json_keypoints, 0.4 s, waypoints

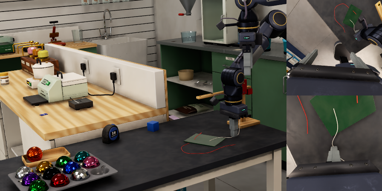R 499 88 12, 0 0 -100, 72 -70 0, 0. L 429 272 303, 0 0 -100, 0 -100 0, 110. Camera 342 1729 575, 29 -93 -23, -96 -28 -7
{"right": {"points": [498.6, 88.2, 132.0, 491.4, 95.0, 12.0, 505.7, 81.1, 12.1]}, "left": {"points": [429.4, 272.0, 422.9, 429.2, 206.9, 303.0, 429.1, 336.9, 302.8]}}

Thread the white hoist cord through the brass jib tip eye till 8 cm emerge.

{"right": {"points": [505.1, 85.0, 192.9, 501.9, 95.8, 73.0, 514.8, 80.3, 72.9]}, "left": {"points": [429.3, 271.9, 422.9, 429.2, 206.9, 303.0, 429.2, 336.9, 302.9]}}
